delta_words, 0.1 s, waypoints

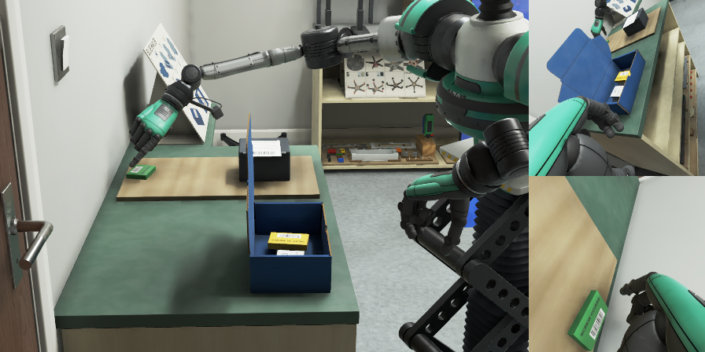R -299 621 1830, -55 83 13, -23 0 -97, 72, tips 15 -12 123, 15 106 124, 6 44 74, -10 41 66, -21 39 59. L 249 513 1110, -9 99 11, 61 14 -78, 44, tips 14 -17 124, 24 -77 125, 6 -76 125, -10 -40 66, -22 -39 60. Base. Camera 682, 0 35 94, 100 1 0

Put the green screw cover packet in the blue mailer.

R right 1 tipaway 0 close 1t500501500i500499500m500500500r500500500l500500500 L left 1 tipaway 0 close 1t500499500i500500500m500499500r500499498l500500500 B500500500
